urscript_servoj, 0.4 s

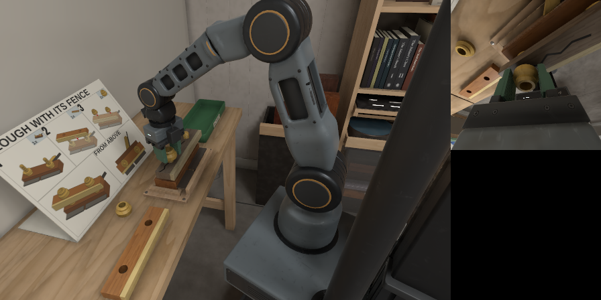R joints -8 15 111 0 54 -168, 465 54 127, 0 0 -100, -7 -100 0, 42. Torso joints 476. Base. Camera -30 461 580, 47 -66 -59, -82 -57 -2
servoj([-0.1319, 0.2597, 1.9373, -0.0005, 0.9475, -2.9395])
rq_move(142)
set_torso([0.476])
set_base([0.000, 0.000, 0.0000])

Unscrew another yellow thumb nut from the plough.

servoj([-0.1329, 0.2628, 1.9363, -0.0025, 0.9482, -2.6016])
rq_move(101)
